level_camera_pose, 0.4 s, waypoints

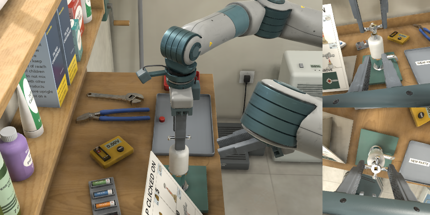R 37 731 801, 0 100 0, -4 0 100, 57. L 149 765 794, -91 42 4, 4 0 100, 26. Base. Camera 1775, -1 62 78, 100 1 0
R509683450500600500496500600057 L537691449409542504504500600026 B500500500

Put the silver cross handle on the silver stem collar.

R509686450500600500496500600047
